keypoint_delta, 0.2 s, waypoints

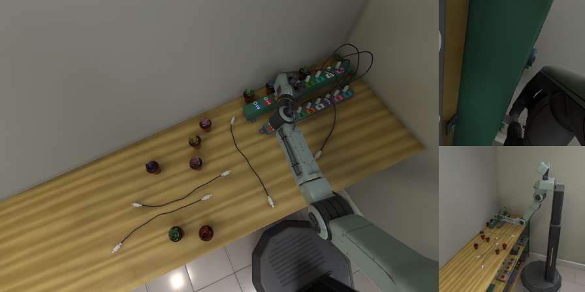R 253 764 583, 79 32 53, -55 -1 83, 0, tips 18 44 127, 24 68 132, 8 54 75, -14 52 68. Base. Camera 840, -10 92 37, 99 11 0

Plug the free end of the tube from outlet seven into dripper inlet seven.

R501505500504502493499503501t507522486i506475482m500500500r500499500 B500500500
